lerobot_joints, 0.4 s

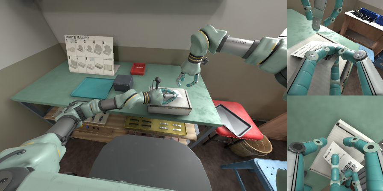R joints 106 32 -99 88 -115 104 21, 571 -173 136, 12 0 -99, -99 -3 -12, 39, tips 0 -27 146, 24 14 147, -24 14 147. L joints 55 28 -68 121 -156 39 -25, 478 -113 118, 39 -90 -20, -58 -41 70, 1, tips 0 8 147, 7 -4 147, -8 -5 148. Torso joints 254. Base. Head 7 46. Camera 106 8 490, 69 8 -72, 12 -99 0
{"right_j1.pos": 105.9, "right_j2.pos": 31.8, "right_j3.pos": -98.6, "right_j4.pos": 88.0, "right_j5.pos": -115.2, "right_j6.pos": 104.3, "right_j7.pos": 21.2, "right_grip.pos": 27, "right_thumb_x.pos": 0.0, "right_thumb_y.pos": -27.1, "right_thumb_z.pos": 146.3, "right_index_x.pos": 23.9, "right_index_y.pos": 13.6, "right_index_z.pos": 146.6, "right_middle_x.pos": -23.9, "right_middle_y.pos": 13.9, "right_middle_z.pos": 146.6, "left_j1.pos": 54.9, "left_j2.pos": 28.0, "left_j3.pos": -68.4, "left_j4.pos": 120.9, "left_j5.pos": -156.3, "left_j6.pos": 38.7, "left_j7.pos": -24.6, "left_grip.pos": 1, "left_thumb_x.pos": 0.0, "left_thumb_y.pos": 7.6, "left_thumb_z.pos": 146.6, "left_index_x.pos": 6.9, "left_index_y.pos": -3.8, "left_index_z.pos": 147.2, "left_middle_x.pos": -8.4, "left_middle_y.pos": -5.3, "left_middle_z.pos": 147.5, "t1.pos": 254.2, "forward.pos": 0.0, "left.pos": 0.0, "turn_left.pos": 0.0, "pan.pos": 6.7, "tilt.pos": 46.1}

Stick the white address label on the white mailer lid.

{"right_j1.pos": 100.8, "right_j2.pos": 25.8, "right_j3.pos": -97.6, "right_j4.pos": 89.5, "right_j5.pos": -117.8, "right_j6.pos": 101.0, "right_j7.pos": 30.6, "right_grip.pos": 28, "right_thumb_x.pos": 0.0, "right_thumb_y.pos": -27.2, "right_thumb_z.pos": 146.3, "right_index_x.pos": 24.4, "right_index_y.pos": 13.7, "right_index_z.pos": 146.7, "right_middle_x.pos": -24.2, "right_middle_y.pos": 14.1, "right_middle_z.pos": 146.7, "left_j1.pos": 55.0, "left_j2.pos": 27.9, "left_j3.pos": -68.3, "left_j4.pos": 121.0, "left_j5.pos": -156.3, "left_j6.pos": 38.9, "left_j7.pos": -24.6, "left_grip.pos": 10, "left_thumb_x.pos": 0.0, "left_thumb_y.pos": 14.4, "left_thumb_z.pos": 146.4, "left_index_x.pos": 12.5, "left_index_y.pos": -7.3, "left_index_z.pos": 147.0, "left_middle_x.pos": -13.8, "left_middle_y.pos": -8.6, "left_middle_z.pos": 147.3, "t1.pos": 254.2, "forward.pos": 0.1, "left.pos": 0.1, "turn_left.pos": 0.0, "pan.pos": 6.6, "tilt.pos": 46.1}
